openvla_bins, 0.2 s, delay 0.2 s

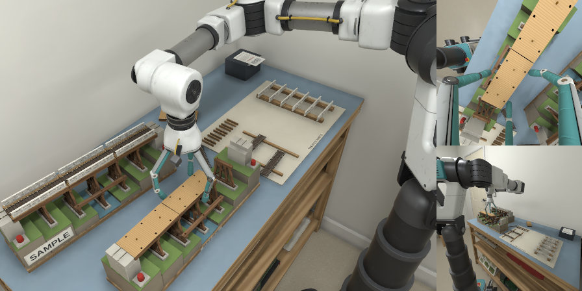R -77 105 899, 0 76 66, -82 -38 43, 98, tips 0 -54 200, 48 30 200, -48 27 199. Base. Camera 817, 0 -75 -66

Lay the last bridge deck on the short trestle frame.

128 120 123 128 128 128 135 128 128 128 128 128 128 128 128 128 128 128 128
